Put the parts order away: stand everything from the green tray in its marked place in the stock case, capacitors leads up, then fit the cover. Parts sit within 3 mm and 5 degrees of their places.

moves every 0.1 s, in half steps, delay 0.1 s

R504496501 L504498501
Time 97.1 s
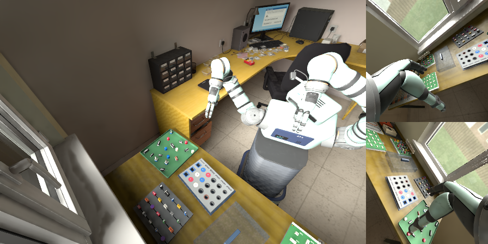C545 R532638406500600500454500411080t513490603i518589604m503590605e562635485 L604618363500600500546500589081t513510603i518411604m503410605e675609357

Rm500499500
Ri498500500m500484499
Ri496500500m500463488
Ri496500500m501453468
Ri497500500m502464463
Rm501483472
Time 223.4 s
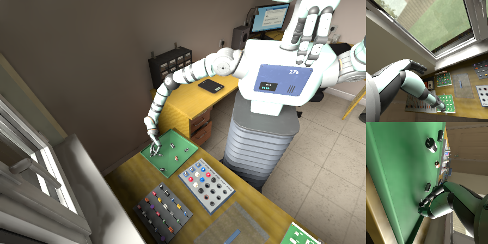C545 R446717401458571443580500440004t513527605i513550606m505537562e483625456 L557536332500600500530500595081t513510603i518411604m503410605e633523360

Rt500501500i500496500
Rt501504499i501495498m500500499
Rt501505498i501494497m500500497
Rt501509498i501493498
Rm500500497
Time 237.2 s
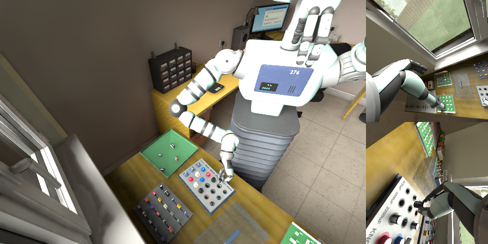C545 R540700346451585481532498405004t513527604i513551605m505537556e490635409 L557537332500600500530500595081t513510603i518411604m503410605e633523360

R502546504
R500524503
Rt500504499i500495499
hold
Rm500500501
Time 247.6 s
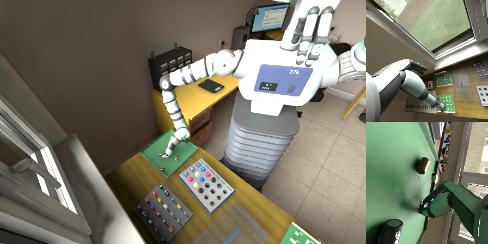C545 R461718398431571515479500402003t513527605i513548607m505537562e478620444 L557536332500600500530500595081t513510603i518411604m503410605e633523360

hold
Ri500496498m500500497
Rm500500498
hold
R502492501
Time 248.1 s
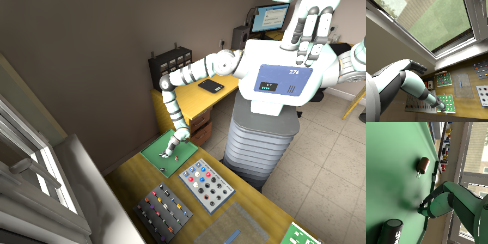C545 R461718398431571515479500402003t513526605i513547606m505537559e478620444 L557537332500600500530500595081t513510603i518411604m503410605e633523360

R506476500500498497500
R514458493498494493500
R535456477496490483500
R555462463495484475500
R563470457496482470500
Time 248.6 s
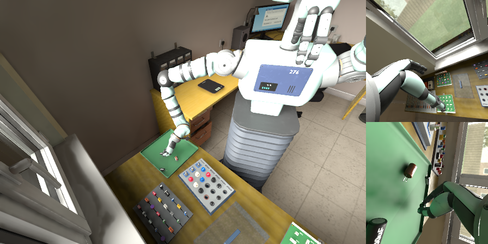C545 R465711395435576511484500401003t513526605i513547605m505537558e476613445 L557537332500600500530500595081t513510603i518411604m503410605e633523360

R565476455498482469500
R560480457498482469500m500500499e492474482
R559480459499482467500t500506498i501495498
R558482460500480469500m500500498
R555482460500480469500
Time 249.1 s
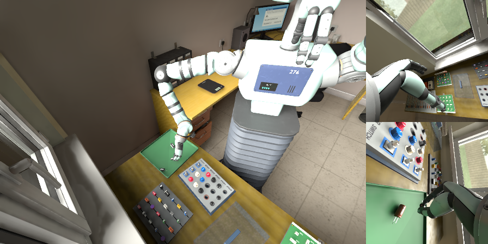C545 R482706383459591500501500400003t513527605i513547605m505537558e473606441 L557537332500600500530500595081t513510603i518411604m503410605e633523360

R555482460503482469500
R555482460503482469500
R555484460505482470500
R552484460506482468500
R552486460508480470500t500504499i500495499
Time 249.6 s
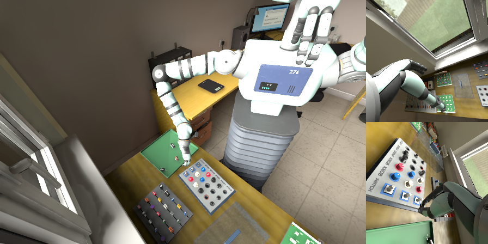C545 R496702372484599497517500401003t513527604i514548605m505537556e472603435 L557536332500600500530500595081t513510603i518411604m503410605e633523360

R554490459508480470500t500505499
R554490459509482471500i501494499
R554490459510482469500t501504499i501496499
R554492459512482471500
R556492459513482472500m500500501
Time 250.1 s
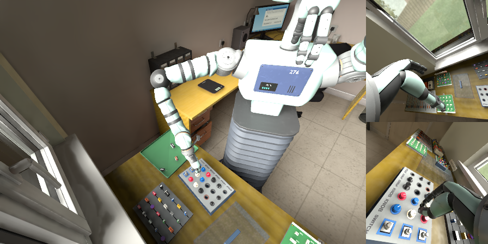C545 R512700361513599505535500406003t513527604i513548606m505537556e474600417 L557537332500600500530500595081t513510603i518411604m503410605e633523360

R558492457512482474500t500504499e530502415
R559492456515482473500
R559494456516482475500
R563494454516482475500
R567494452516482475500
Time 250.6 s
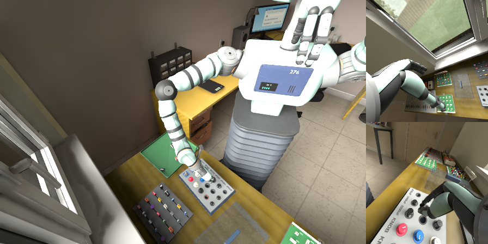C545 R529699348538589524552501415003t513527604i514548606m505537557e483600393 L557537332500600500530500595081t513510603i518411604m503410605e633522360

R564500452516482475500
R551524462517484477500
R535548475517486480500
R520550488510490488500
R507540498502496494500
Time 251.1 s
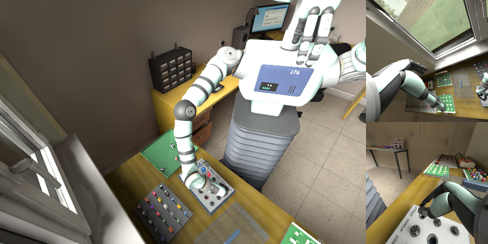C545 R543702338550575544565501424003t513527604i514548606m505537557e502615376 L557537332500600500530500595081t513510603i518411604m503410605e633522360

R500522503500500497500
Rt501505499i500495498
Rt501504499
Ri500496499
hold
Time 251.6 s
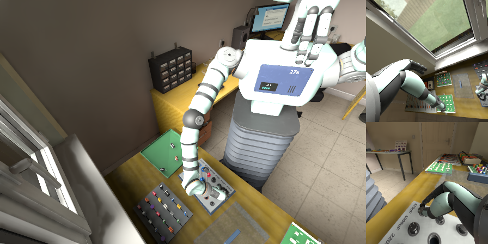C545 R545709337552571548567500426003t513527604i513548605m505537557e508623377 L557536332500600500530500595081t513510603i518411604m503410605e633522360

R502498501
R503500503
R503504503
R503506503
R503508503
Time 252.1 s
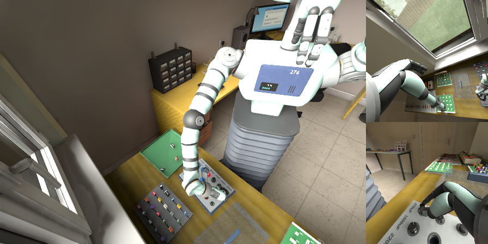C545 R545710337552571548567500426003t513527604i513548606m505537557e509624377 L557537332500600500530500595081t513510603i518411604m503410605e633522360

R502508501
R502508501
R502508501
hold
R503500503
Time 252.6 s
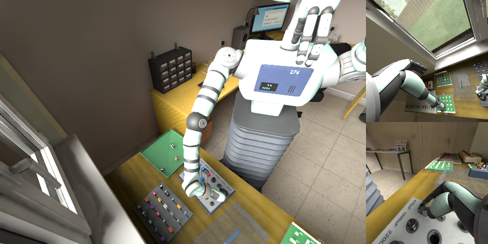C545 R545713337552571548567500426003t513527604i513548606m505537557e512628377 L557537332500600500530500595081t513510603i518411604m503410605e633522360

R503498503
hold
R503496503
hold
hold
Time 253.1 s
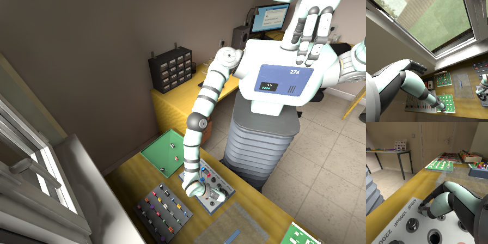C545 R545714337552571548567500426003t513527604i513548606m505537557e512629377 L557537332500600500530500595081t513510603i518411604m503410605e633522360

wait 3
Rt500502499i501498499
Rt501500500i500499500
R502498501t500499500i500501500
Rt500498500i499502500
R503498503t500498500i500503500
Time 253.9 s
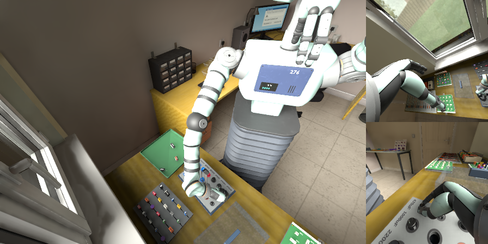C545 R545714337552571548567500426004t514526605i513548606m505537557e512629378 L557537332500600500530500595081t513510603i518411604m503410605e633522360

Rt500497500i499504500
Rt499491500i499513500m500500502
Rt499486500i499518499m500499503
Rt499486499i500518498m500499503
Rt499489499i500514498m500500503
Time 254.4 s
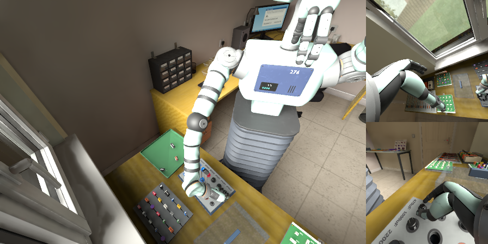C545 R545714337552571548567500426016t513518605i513557605m505537559e512629378 L557537332500600500530500595081t513510603i518411604m503410605e633522360

Ri500502500
Ri500496502
Rt498498500i500494501m500500501
Rt498500501i500495501
Rt498501501
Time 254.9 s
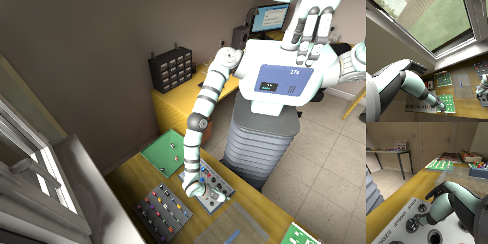C545 R545714337552571548567500426030t513508604i513566605m505537562e512629378 L557537332500600500530500595081t513510603i518411604m503410605e633522360

Rt498502501i500499500
Rt498503500
Rt498504500
Rt498504500
Rt498505500
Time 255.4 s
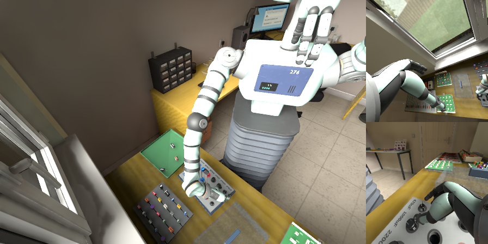C545 R545714337552571548567500426027t513510605i513562605m505536562e512629377 L557537332500600500530500595081t513510603i518411604m503410605e633522360

hold
Rt497504499
Rt497504499
hold
hold
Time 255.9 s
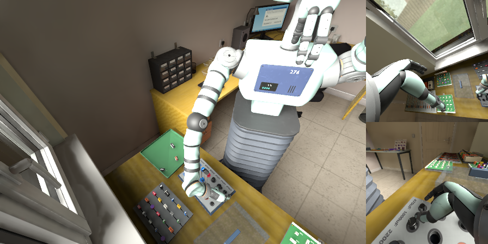C545 R545714337552571548567500426023t513514604i513563605m505536562e512629377 L557537332500600500530500595081t513510603i518411604m503410605e633522360

hold
R503496503t497501500
R503494503
R503484500
R503470500t498500500
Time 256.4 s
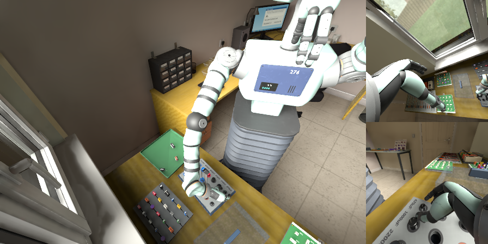C545 R545713337552571548567500426022t511515604i513563605m505536562e512628377 L557537332500600500530500595081t513510603i518411604m503410605e633522360

R502450501t501500500
R502428504t502501500
R502414504
R503410503
R503416503
